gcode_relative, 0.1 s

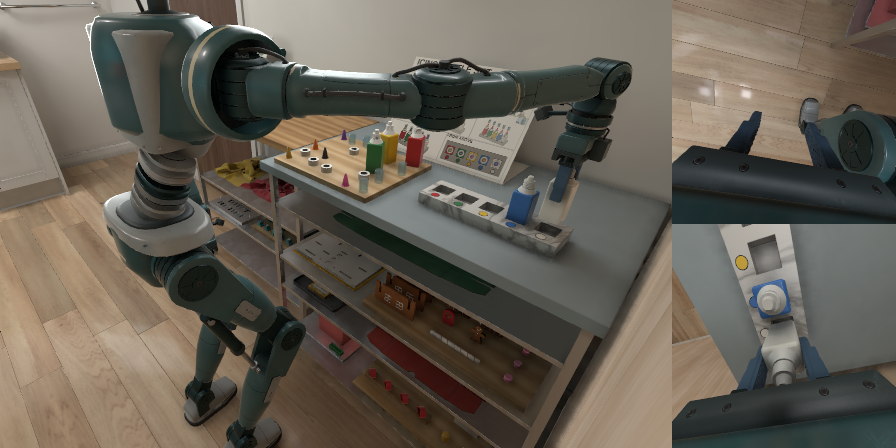R 474 -642 978, -1 0 -100, 100 -3 -1, 42. L 144 290 462, -1 0 -100, -1 -100 1, 61. Base. Camera -311 -790 1309, 61 59 -53, 70 -71 1

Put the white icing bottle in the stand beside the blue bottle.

T1 G91 G1 X-0.2 Y0.0 Z-4.8 A0.2 B-0.4 C0.3 S35.8
